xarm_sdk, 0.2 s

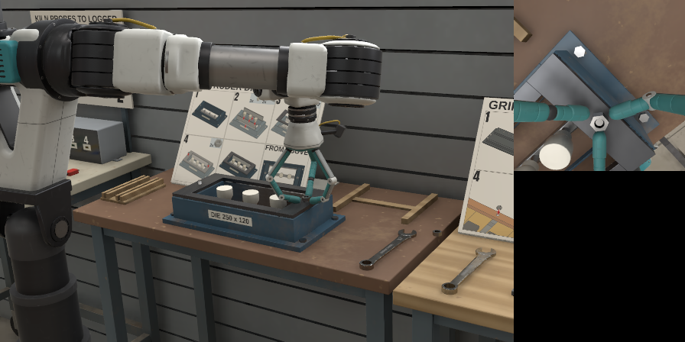R 463 -334 903, 0 0 -100, -99 -17 0, 25, tips 0 -18 167, 16 9 168, -17 10 168. Base. Camera -872 -963 1467, 83 47 -30, 47 -88 -6
arm.set_servo_cartesian([463.2, -334.4, 903.4, 179.8, -0.1, -80.4])
arm.set_gripper_position(121)
arm.move_thumb(0.0, -18.4, 167.3)
arm.move_index(16.3, 9.3, 167.7)
arm.move_middle(-16.6, 9.7, 167.9)
base.move(0.0, 0.0, 0.0)

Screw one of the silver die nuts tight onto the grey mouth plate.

arm.set_servo_cartesian([463.4, -334.3, 903.7, 179.7, -0.1, -66.8])
arm.move_thumb(0.0, -18.5, 167.2)
arm.move_index(15.9, 8.8, 167.5)
arm.move_middle(-17.0, 9.3, 167.9)
base.move(0.0, 0.1, 0.0)
